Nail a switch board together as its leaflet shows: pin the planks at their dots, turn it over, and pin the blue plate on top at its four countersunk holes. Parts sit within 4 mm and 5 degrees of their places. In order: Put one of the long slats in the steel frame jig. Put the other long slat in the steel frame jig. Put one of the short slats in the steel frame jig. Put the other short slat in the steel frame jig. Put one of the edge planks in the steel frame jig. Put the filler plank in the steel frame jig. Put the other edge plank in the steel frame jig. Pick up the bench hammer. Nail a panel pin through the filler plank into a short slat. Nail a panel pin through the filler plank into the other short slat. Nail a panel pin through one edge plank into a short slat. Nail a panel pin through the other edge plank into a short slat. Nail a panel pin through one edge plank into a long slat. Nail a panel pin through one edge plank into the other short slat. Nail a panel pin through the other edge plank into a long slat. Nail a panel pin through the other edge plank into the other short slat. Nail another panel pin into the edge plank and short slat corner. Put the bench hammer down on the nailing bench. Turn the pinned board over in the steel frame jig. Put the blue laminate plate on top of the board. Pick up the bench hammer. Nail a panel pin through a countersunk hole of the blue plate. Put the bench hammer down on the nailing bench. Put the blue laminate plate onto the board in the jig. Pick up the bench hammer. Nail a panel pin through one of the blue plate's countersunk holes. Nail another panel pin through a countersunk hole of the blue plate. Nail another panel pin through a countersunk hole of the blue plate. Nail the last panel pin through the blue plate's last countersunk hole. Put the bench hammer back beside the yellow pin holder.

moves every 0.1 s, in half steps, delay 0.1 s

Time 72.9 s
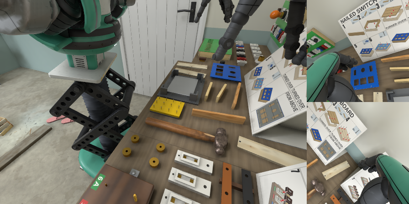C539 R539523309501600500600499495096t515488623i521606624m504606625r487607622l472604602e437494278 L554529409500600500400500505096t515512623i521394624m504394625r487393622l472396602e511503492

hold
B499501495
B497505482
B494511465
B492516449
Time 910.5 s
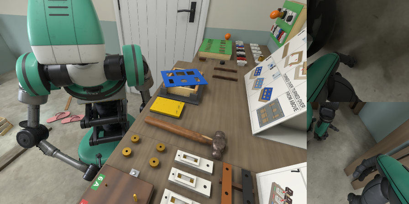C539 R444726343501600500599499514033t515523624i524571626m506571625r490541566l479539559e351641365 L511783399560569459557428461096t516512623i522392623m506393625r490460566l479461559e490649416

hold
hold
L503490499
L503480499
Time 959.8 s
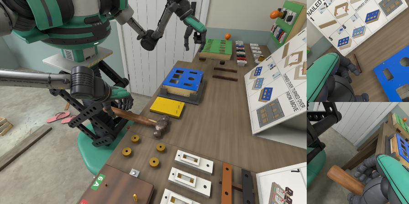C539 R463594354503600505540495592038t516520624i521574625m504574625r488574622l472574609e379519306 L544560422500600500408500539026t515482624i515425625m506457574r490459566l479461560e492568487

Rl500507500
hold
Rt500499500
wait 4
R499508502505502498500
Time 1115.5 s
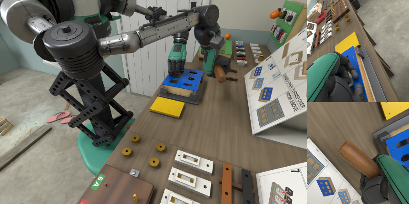C539 R564557365592539506460590517000t515564595i520542564m505541563r491536561l481532560e456529330 L519586408500600500531500595003t518467606i518440606m506457573r490459564l479461558e505540510

R503510497502498501500m500496502r497503498
R510618467465500504500i501499500m500496501r498502496
R514734432427500507500i502499500m501495501r499501493e516550538
R507668453447500505500
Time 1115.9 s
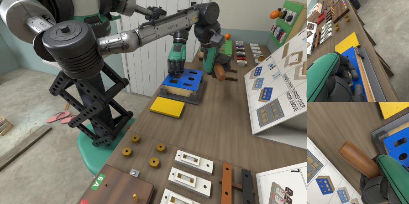C539 R565566362591540502460591508000t515564595i520542564m505541563r489537562l480532560e456529330 L519586408500600500531500595003t517467606i518440606m506457573r490459564l479461558e505540510

R493440516522500499500
R484290561568500495500i499501499m500500501r502503496
R487304555563500495500i498501499r503503495
R491420525531498503500i498502499m500499501
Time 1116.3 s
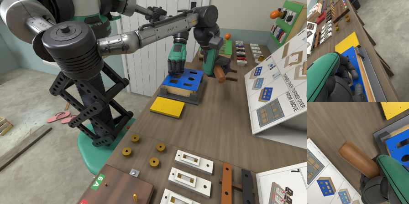C539 R564557365592539505461591517000t515564595i521542564m505541563r490537561l480531560e455529330 L519586408500600500531500595003t518467606i518440606m506457573r490459564l479461558e505540510

R503508497503498503500m501497501r503502494
R511616465465500504500i500501499m501496501r501501493
R514732432426500505500i501500499r500501492e515552535
R508670451447500505500
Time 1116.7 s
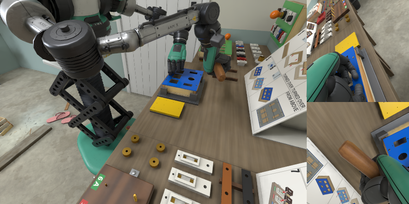C539 R565566362591541502459591508000t515564595i520543563m505541562r492537561l481532560e456529331 L519586408500600500531500595003t517467606i518440606m506457573r490459564l479461558e505540510

R495442517522500501500
R485288559569500497500i501499500m500500501r497503499
R487304555563500495500i501498500m500498501r496503499
R491418525m500497501r496504499
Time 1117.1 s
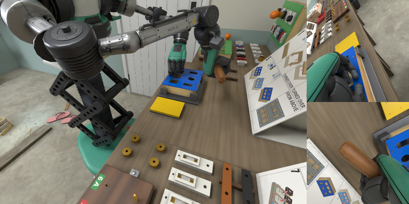C539 R564557365592539506460590517000t515564595i521542564m505541563r491536561l481532560e456529330 L519586408500600500531500595003t518467606i518440606m506457573r490459564l479461558e505540510

R503510499502498501500m500496501r497503498
R510616467465498504500r498502496
R514732432427500507500i500500499m501495500r499502494e514550537
R506670450447500505500
